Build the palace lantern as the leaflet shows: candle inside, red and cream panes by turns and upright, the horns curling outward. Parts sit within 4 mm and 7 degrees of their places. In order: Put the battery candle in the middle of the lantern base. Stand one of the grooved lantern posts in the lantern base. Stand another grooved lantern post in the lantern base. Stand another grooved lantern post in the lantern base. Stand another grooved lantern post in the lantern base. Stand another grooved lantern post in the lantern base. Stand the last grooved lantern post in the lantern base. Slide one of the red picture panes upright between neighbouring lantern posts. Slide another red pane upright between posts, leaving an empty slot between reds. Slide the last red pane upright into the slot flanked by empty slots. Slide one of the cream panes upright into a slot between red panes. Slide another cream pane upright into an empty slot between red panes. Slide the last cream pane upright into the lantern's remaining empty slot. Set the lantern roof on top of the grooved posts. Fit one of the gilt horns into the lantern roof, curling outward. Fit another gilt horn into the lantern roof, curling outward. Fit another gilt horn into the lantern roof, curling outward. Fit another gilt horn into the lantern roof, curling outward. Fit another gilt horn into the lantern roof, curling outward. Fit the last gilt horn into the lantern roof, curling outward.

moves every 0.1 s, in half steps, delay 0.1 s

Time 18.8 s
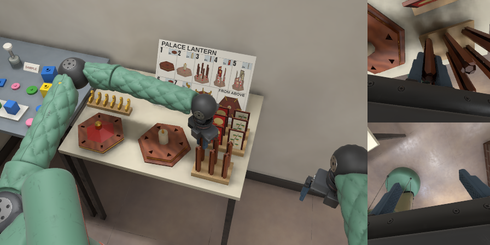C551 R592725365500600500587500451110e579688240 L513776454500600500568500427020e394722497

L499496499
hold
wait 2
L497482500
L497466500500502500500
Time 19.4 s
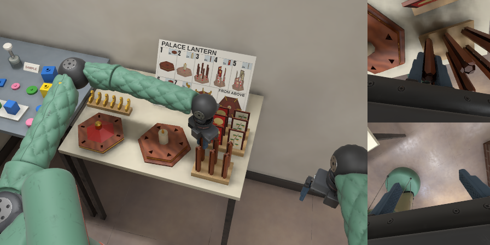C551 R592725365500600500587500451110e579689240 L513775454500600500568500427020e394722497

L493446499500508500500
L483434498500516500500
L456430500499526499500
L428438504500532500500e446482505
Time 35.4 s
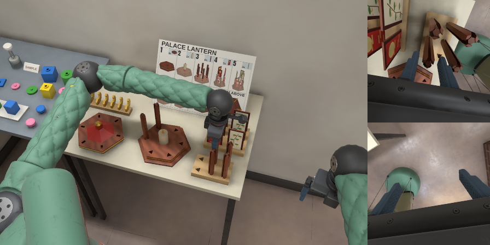C551 R592725365500600500587500451110e579688240 L526772451500600500470500405036e407728494

L497518497e506512500
Le507504498
hold
L497498500499498499464
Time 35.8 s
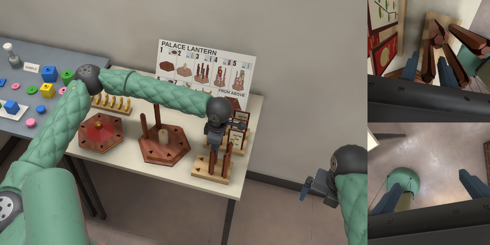C551 R592725365500600500587500451110e579688240 L525776450500600500470500405036e407728494

hold
L497498500501500499500
hold
hold
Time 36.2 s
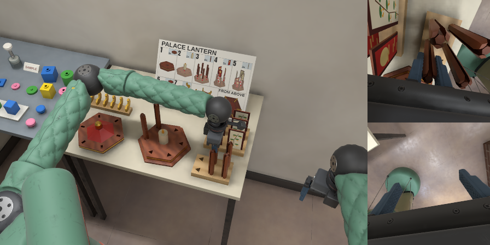C551 R592725365500600500587500451110e579688240 L525776451501600500471500404020e407728495

hold
L497484500
L497466500
L492442500
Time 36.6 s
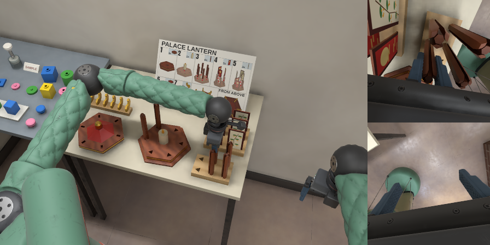C551 R592725365500600500587500451110e579688240 L525774451501600500471500404020e407727494

L482428502500498500500
L451430506500496500500
L418450514499496501500e435482514
L399472518499496501500e416490517
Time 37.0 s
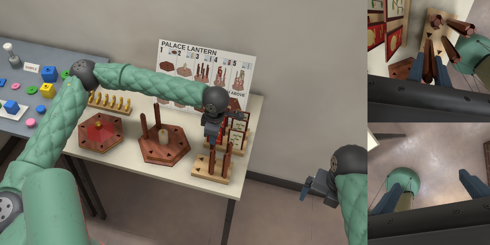C551 R592725365500600500587500451110e579688240 L516761452501600500473500404020e398721496

L389486520499496501500e404502518
L390496518499496501500e404510515
L390496518e400510511
L390496518500496500500
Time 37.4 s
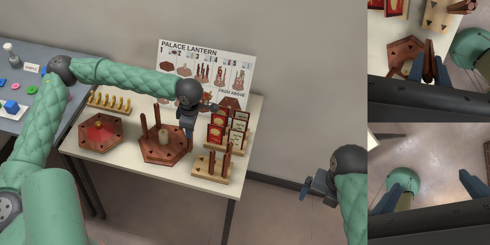C551 R592724365500600500587500451110e579689240 L493759457501600500475500403020e375721499

L390496518
L389498520500496503500
L392502520500496503500e396512494
L411518516499496501500e415518492
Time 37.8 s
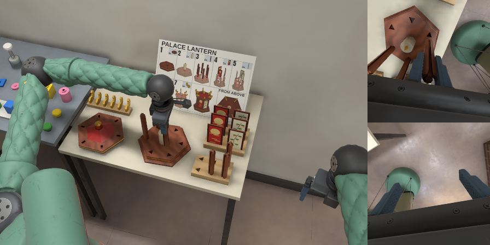C551 R592724365500600500587500451110e579689240 L473759460500600500478500402020e351723499

L435534511e438526494
L466538504499498501500
L489530500
L496518499
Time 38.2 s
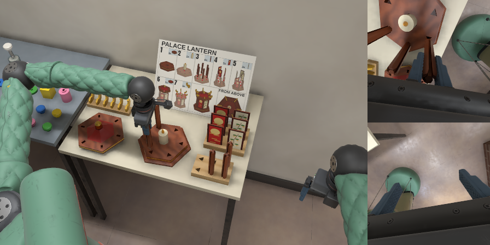C551 R592725365500600500587500451110e580689240 L462766462500600499480499402020e342728498

hold
hold
hold
hold
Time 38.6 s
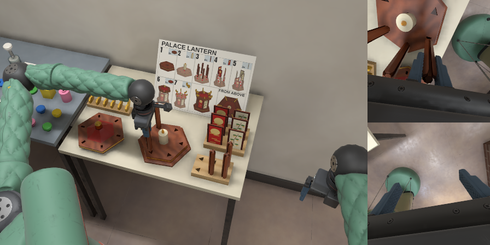C551 R592724365500600500587500451110e580689240 L461767462500600499480499402020e342728498

L500500500
L500504500501500499500
L499506499
L499504499
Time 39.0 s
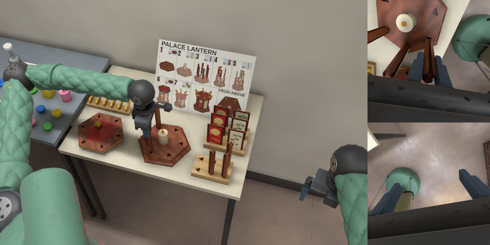C551 R592725365500600500587500451110e580689240 L462768462500600500480500402020e342729498

L499506499
L499508499
L497510500
L497508500
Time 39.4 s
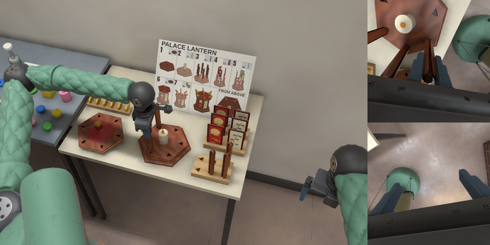C551 R592725365500600500587500451110e580689240 L462771462500600500480500402020e342730498

L497508500
L499508499
L499510499
L497510500
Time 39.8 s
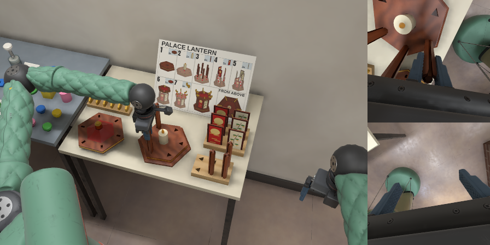C551 R592725365500600500587500451110e580689240 L462773462500600500480500402020e342731498

L497508500
L496506499
L497504497
L499500499
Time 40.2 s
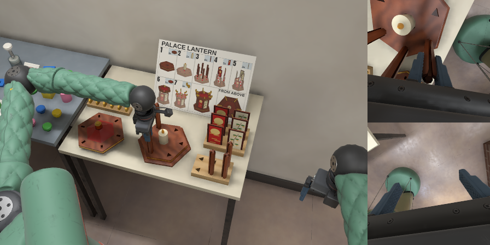C551 R592725365500600500587500451110e580689240 L462775462500600500480500402020e341732498

hold
hold
L499500499501500499516
hold
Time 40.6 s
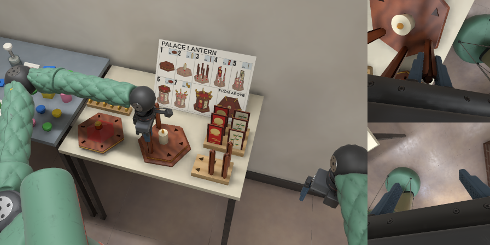C551 R592725365500600500587500451110e580689240 L462775462500600500480500402020e342732498

hold
L497498500499500499500
L497490500
L497478500
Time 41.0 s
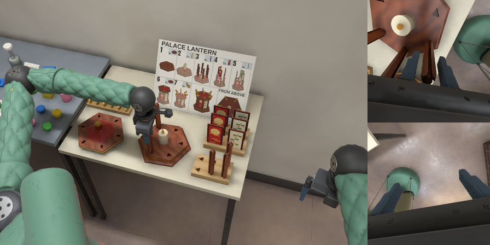C551 R592725365500600500587500451110e580689240 L462775462500600500480500402036e341732498

L499458499
L499434499e510466498
L512420492500502500500e527458500
L538422483500504500500e560456503
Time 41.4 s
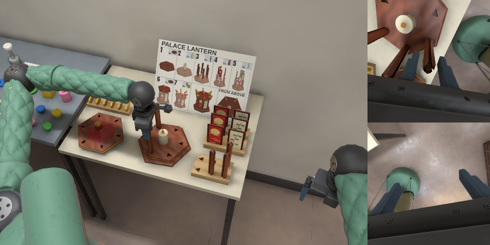C551 R592725365500600500587500451110e580689240 L462765462501600500480500402036e343726498

L564442472500506500500
L582468464500506500500
L591486461500504500500
L593496461
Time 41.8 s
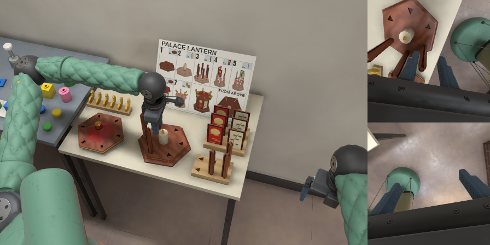C551 R592725365500600500587500451110e580689240 L478755456500600500476500403036e364720499

L592500460501502499500e613490496
L592504460501504499500e611492492
L595504460e613496487
L593506461499504499500e607502485
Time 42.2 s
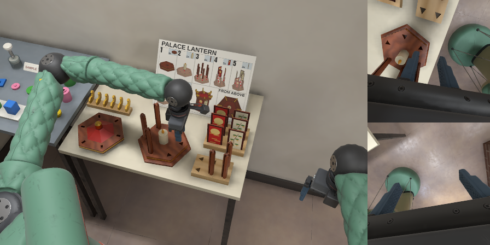C551 R592725365500600500587500451110e579689240 L500756447500600500474500403036e386717497

L591504461499504499500
L582504464500504497500
L564504472
L542500481501502499500
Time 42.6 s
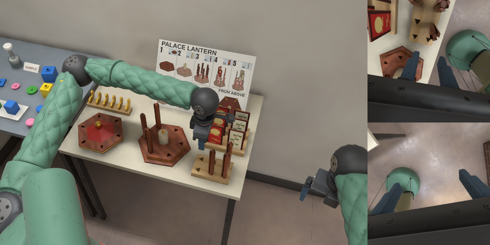C551 R592725365500600500587500451110e579688241 L517757440500600500471500404036e405718493

L522498491
hold
hold
hold
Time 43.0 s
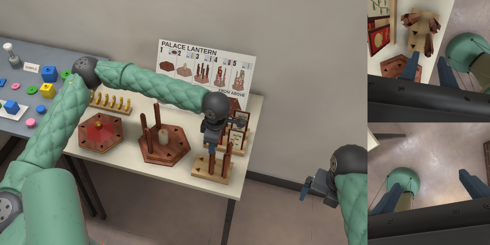C551 R592724365500600500587500451110e579688240 L522757438500600500471500404036e408717492

hold
hold
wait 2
L494514500
L494536500499500501500
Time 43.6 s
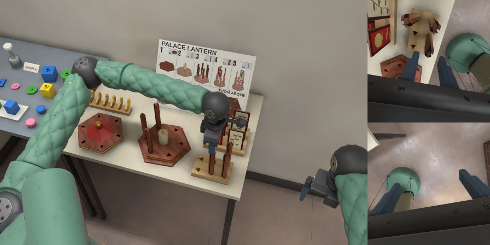C551 R592725365500600500587500451110e579688240 L522757438501600500471500404036e408718493

L497564500e507536504
L499578499e507542504
L497566500
L496544499
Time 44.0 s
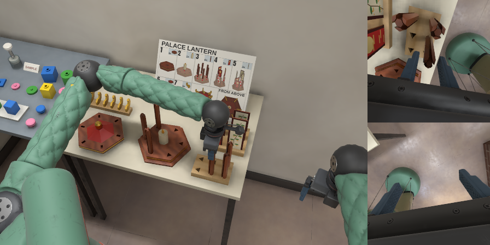C551 R592725365500600500587500451110e579688240 L522772439500600500471499404036e408726494

L497518497
L497504497
hold
L497498500500500500464
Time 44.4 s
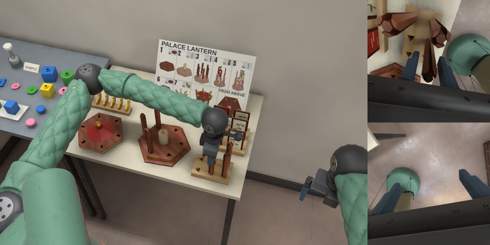C551 R592725365500600500587500451110e579688240 L522776438500600500471500404036e408727494

hold
hold
hold
hold
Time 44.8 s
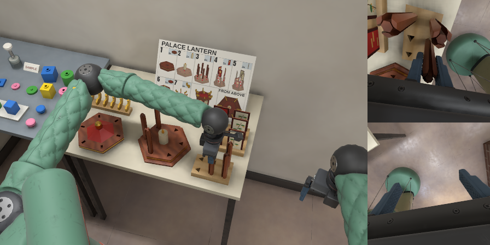C551 R592725365500600500587500451110e579688240 L521776439500600500471499404020e408727494

hold
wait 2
L499484499
L497470500500502500500
L496456502500508500500
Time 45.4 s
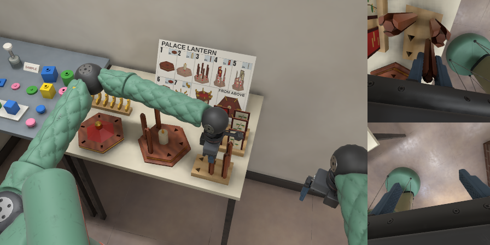C551 R592725365500600500587500451110e579688240 L522774439500600500470499405020e408726494

L490448507500514500500
L476452529501524499500
L461464554500532500500e457494512
L450474571499536499500e438502516
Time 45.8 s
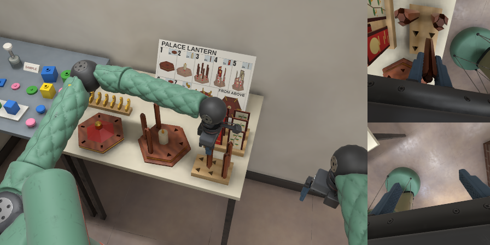C551 R592725365500600500587500451110e579688241 L517765445500600500455500411020e402723495

L443480578500536500500
L441486581500536500500
L445488577500534500500
L446490578500536500500
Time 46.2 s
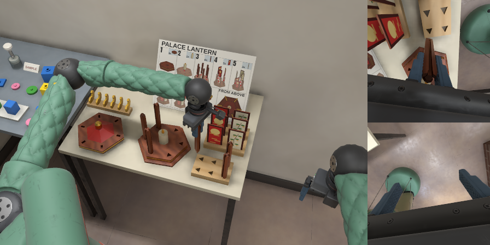C551 R592725365500600500587500451110e579689240 L506762462500600499433499426020e386725499

L445488577503536500500e438510508
L443486578501536499500e441506505
L442486580500536500500e442506504
L445496577500534500500
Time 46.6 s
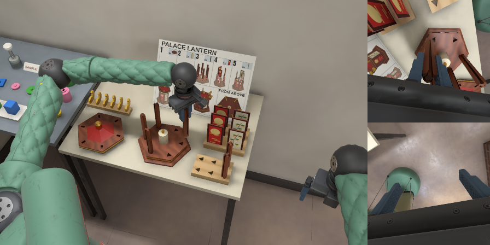C551 R592724365500600500587500451110e579689240 L493760481500600499414500450020e371726500

L450504571500534500500
L465516547501530501500
L480526525501524501500
L492530509501514499500
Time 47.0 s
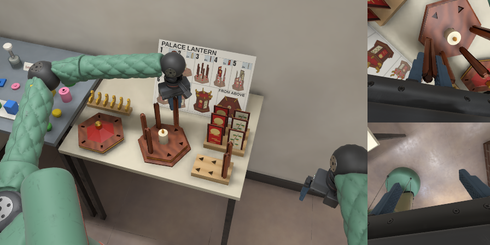C551 R592725365500600500587500451110e579689240 L487764490500600499405499468020e363730500

L496526502
L497514497
L499502499500500500500
L499498499
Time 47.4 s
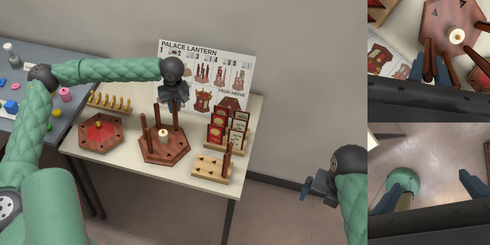C551 R592724365500600500587500451110e579689240 L487767490500600500405500469020e362733500

hold
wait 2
L497498500
L497500500
L497504500
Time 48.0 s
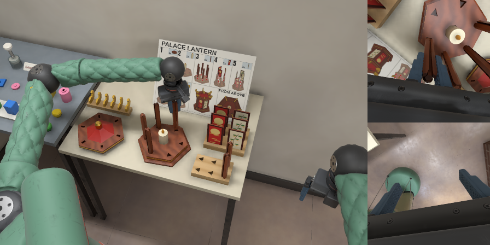C551 R592725365500600500587500451110e579689240 L487768490500600499405500469020e362733500

L497504500501500501500
L497506500
L497506500
L497508500e506502500
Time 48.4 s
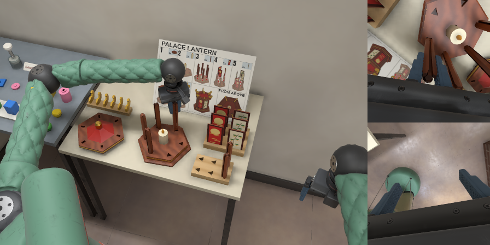C551 R592725365500600500587500451110e579689240 L487770491499600500405500469020e362734501

L497508500
L499508499
L499508499
L497508500
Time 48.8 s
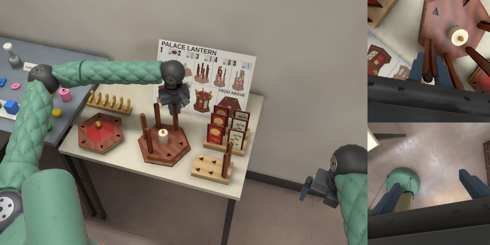C551 R592724365500600500587500451110e579689240 L487772491500600500405500469020e362734500

L497508500
L496510499
L497510497
L497506500
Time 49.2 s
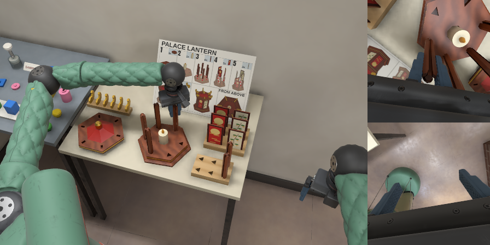C551 R592725365500600500587500451110e579689240 L487775491500600500405500469020e362735501

hold
hold
hold
L499498499501500499516
hold
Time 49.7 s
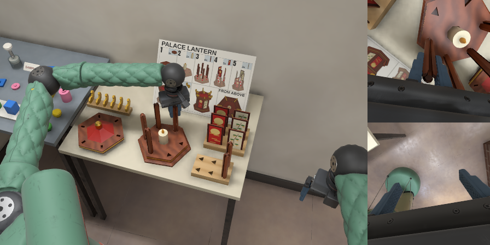C551 R592725365500600500587500451110e579689240 L487775491500600500405500469030e362736501

hold
L497498500
L497490500
L497478500
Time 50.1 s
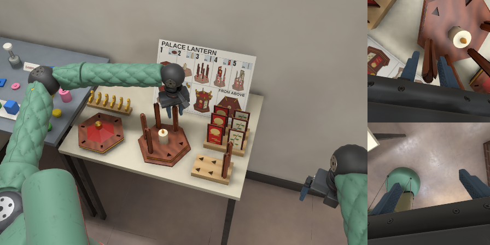C551 R592725365500600500587500451110e579689240 L487775491500600500405500469036e362736501

L499454499
L497428497
L511420485500502500500e530458497
L536424468500504500500
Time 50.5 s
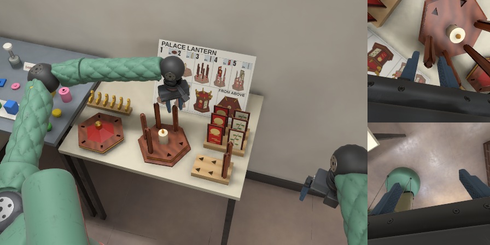C551 R592724365500600500587500451110e579689240 L489760489500600500405500470036e364729500

L559444448500506500500
L573470436500506500500
L577488432
L577496432500502500500e597492489
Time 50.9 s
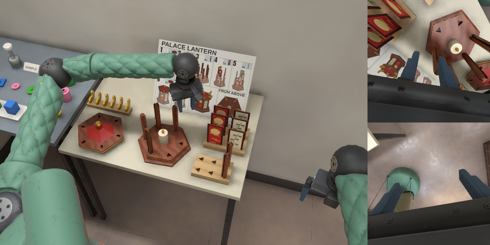C551 R592725365500600500587500451110e579689240 L503755477500600500404500473036e381724499

L575500431500504500500e594494487
L577502429e598496482
L581504428500504497500e598502479
L579504429e597500475
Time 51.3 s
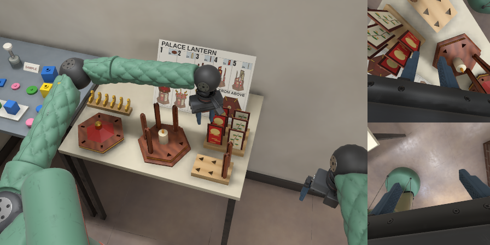C551 R592725365500600500587500451110e579689240 L520755463500600500403500475036e400722496

L574506432500504500500e594502472
L570504437500504500500e591502470
L556502448
L537500466
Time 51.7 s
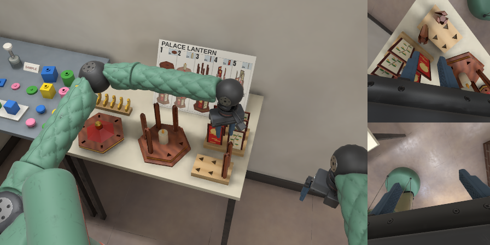C551 R592725365500600500587500451110e579688241 L536757448499600500403500477036e417722490

L518498481
L505496491
hold
hold
